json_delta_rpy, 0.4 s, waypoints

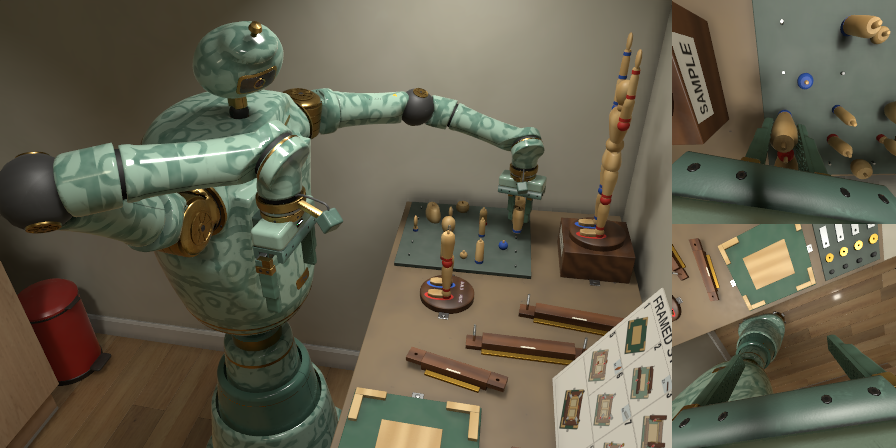R 299 -288 407, 0 0 -100, -1 -100 0, 110. L 550 497 87, 1 0 -100, -99 13 -1, 30. Base. Camera 665 -896 953, -36 76 -54, 92 38 -7

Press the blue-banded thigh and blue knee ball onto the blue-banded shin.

{"right": {"position": {"x": 0.1, "y": -0.2, "z": -0.1}}, "left": {"position": {"x": -16.3, "y": -36.5, "z": 16.6}, "rotation": {"roll": -0.1, "pitch": 0.1, "yaw": 0.0}, "grip": 0.00}, "base": {"forward": 0.1, "left": 0.0, "turn_left": 0.0}}
